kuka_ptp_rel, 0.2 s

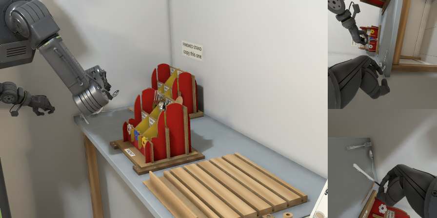R joints 18 26 -53 107 11 -45 -29, 483 -15 85, 64 -11 -76, 21 98 4, 0, tips 14 32 90, 16 44 92, 5 37 55, -9 35 48, -18 34 44. L joints -49 13 -15 127 -36 -25 -7, 273 171 36, 47 39 -79, -76 64 -14, 6, tips 14 -26 91, 15 -53 92, 5 -36 62, -8 -34 55, -18 -33 50. Torso joints 825. Base. Camera -601 -1499 612, 65 69 -31, 71 -70 -6

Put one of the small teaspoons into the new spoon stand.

R: PTP_REL {A1 -5.52, A2 6.54, A3 2.22, A4 7.80, A5 -6.73, A6 4.65, A7 -0.02}
L: GRIP(6.7)
